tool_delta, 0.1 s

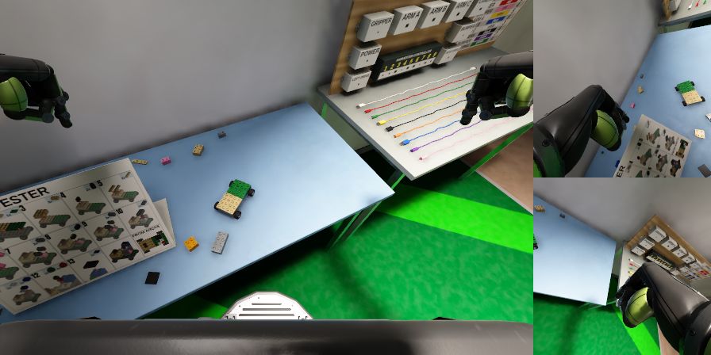R 357 242 303, 0 100 -1, -17 1 99, 0, tips 21 44 81, 17 48 125, 6 43 74, -10 40 66, -23 38 59. L -357 245 302, 1 100 -1, -18 0 -98, 0, tips 21 -43 81, 18 -44 123, 6 -43 75, -10 -40 66, -22 -39 60. Base. Head 0 54. Camera 1416, 0 81 59, 100 0 0

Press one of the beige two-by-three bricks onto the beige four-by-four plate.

R497498500500500500500t500500500i500500500m500500500r500500500l500500500 L503501499500500500500t500499499i500499500m500500500r500500500l500500500 B503506505
